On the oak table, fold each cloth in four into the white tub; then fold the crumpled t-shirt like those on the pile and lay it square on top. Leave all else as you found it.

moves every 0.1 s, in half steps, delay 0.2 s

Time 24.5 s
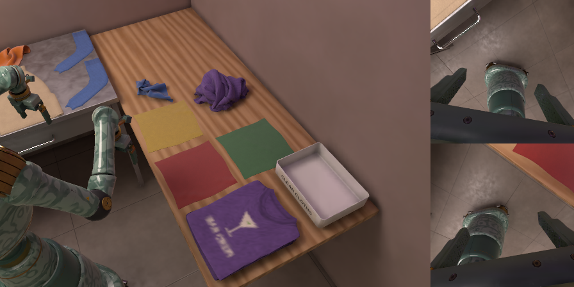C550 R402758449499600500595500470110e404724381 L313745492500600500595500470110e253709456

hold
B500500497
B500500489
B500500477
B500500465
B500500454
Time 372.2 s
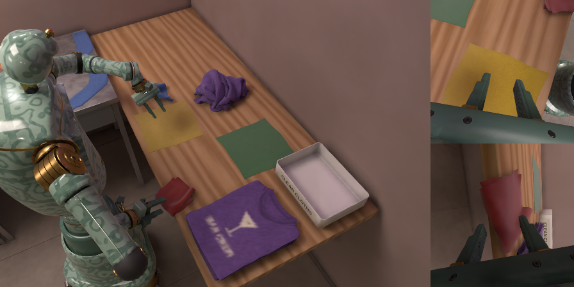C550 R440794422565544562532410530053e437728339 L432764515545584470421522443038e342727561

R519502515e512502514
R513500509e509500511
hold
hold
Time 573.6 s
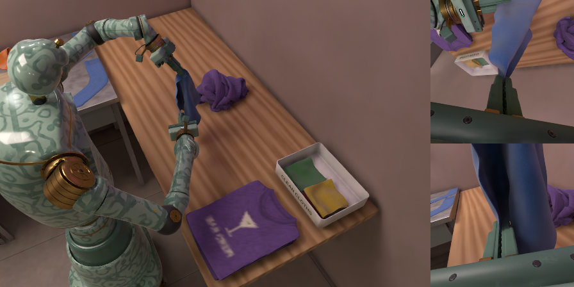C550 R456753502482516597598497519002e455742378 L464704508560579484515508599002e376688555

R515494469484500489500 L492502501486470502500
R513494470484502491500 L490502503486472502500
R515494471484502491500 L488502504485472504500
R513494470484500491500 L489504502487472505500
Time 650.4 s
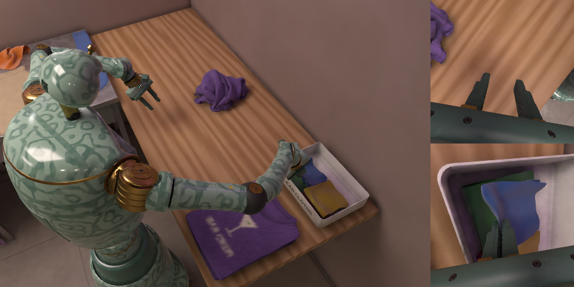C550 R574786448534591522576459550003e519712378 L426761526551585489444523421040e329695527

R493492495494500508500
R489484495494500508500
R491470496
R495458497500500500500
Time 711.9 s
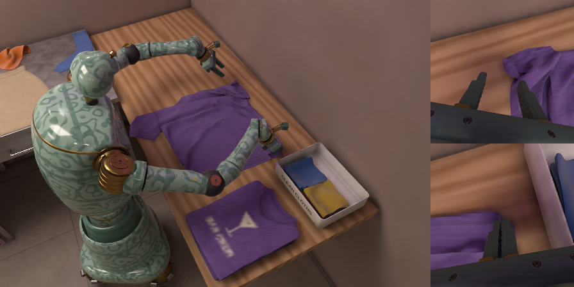C550 R559790485548585523545499410002e489747414 L499775599561578511497515401050e395733583

L426490490507532517500
L425488492507534517500
L426488490509534516500
L425490489509532516504
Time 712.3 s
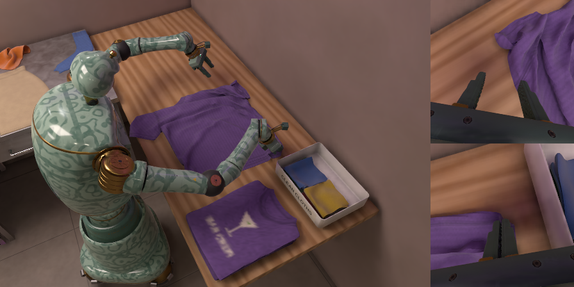C550 R559790485548585523545499410002e489747414 L484773597553585503473520406053e384731588

L424490490507532517500
L425488492507532517500
L425488492509532516500
L424490490509532516500
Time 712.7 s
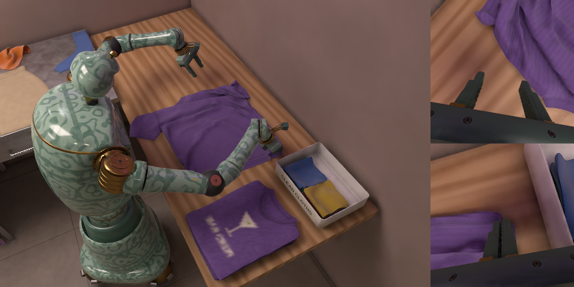C550 R559790485548585523544499410002e489747414 L469770595544590497449522416057e374728591

L424490490507532517500
L425490492507532517503
L425488492509532516500e460480501
L431490493507530515500e466480500
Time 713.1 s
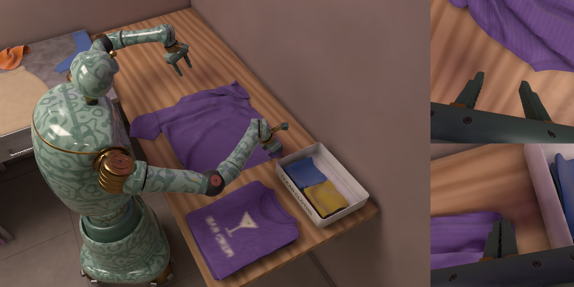C550 R559790485548585523544499410002e489747414 L453768593532594494430520432057e365726592

L457494495503518510500
L484498499
hold
hold
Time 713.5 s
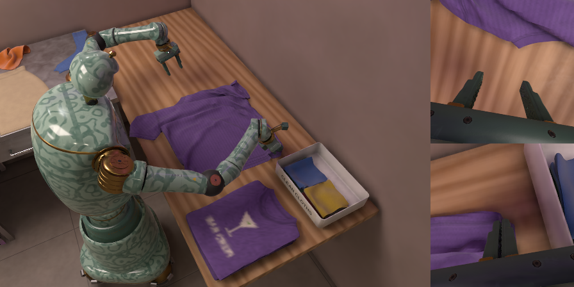C550 R559790485548585523544499410002e489747415 L442767592524597493418517445060e357722592

hold
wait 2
R506504502
R511510505
R514514508
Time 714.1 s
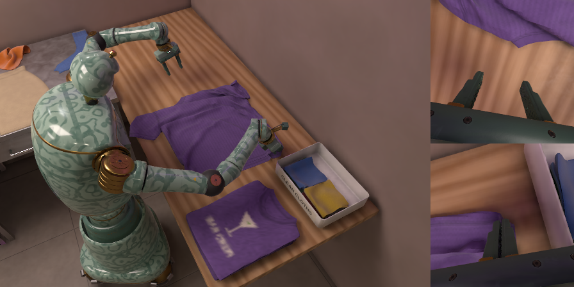C550 R559790485548585523544499410002e489747415 L442767592524597493418516445060e358722592

R514512508501500498528
R509504504
R502494501500500500533
R494478498
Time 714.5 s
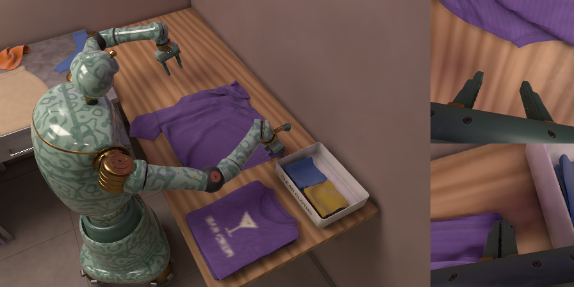C550 R562793486548585523544499410002e489746418 L442767592524597493418516445060e358722592

R490462498500500503505
R488456496
R487454498498500503505
R487456498
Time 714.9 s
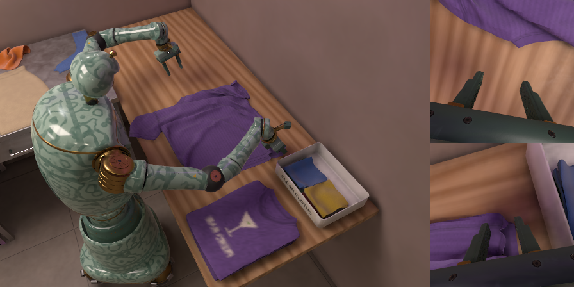C550 R561789486547585523544500410040e490745418 L442767592524597493418516445060e358722592

R490458498498500503500
R492474497
R496490499
R498498499
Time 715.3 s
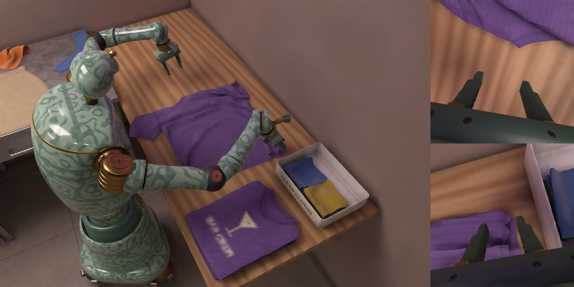C550 R559780486546586522544499410045e491742417 L442767592524597493418516445060e358722592

hold
R494498501500498500500
R470496511496486499500 L499500504500496500500
R442496520492472497500 L499500512499492502500
